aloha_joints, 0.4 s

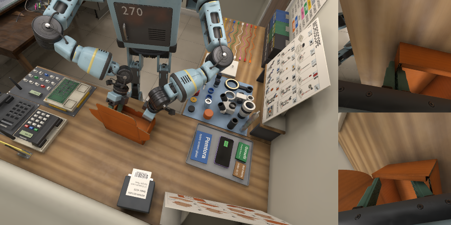R joints 88 17 -117 99 39 -82 37, 471 -107 856, 55 -26 -80, -71 36 -60, 62. L joints 70 22 -82 79 78 -72 -57, 458 56 838, -10 -27 -96, 94 -34 0, 3. Torso joints 509. Base. Camera 907 141 1612, -53 2 -85, -7 100 7
[1.222, 0.384, -1.431, 1.373, 1.358, -1.250, -0.990, 0.02, 1.538, 0.288, -2.050, 1.733, 0.678, -1.429, 0.644, 0.56, 0.509, 0.000, 0.000, 0.000]

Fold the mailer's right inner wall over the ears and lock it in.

[1.227, 0.387, -1.427, 1.364, 1.361, -1.255, -0.998, 0.00, 1.509, 0.254, -2.025, 1.645, 0.737, -1.435, 0.642, 0.55, 0.507, 0.000, 0.000, 0.000]
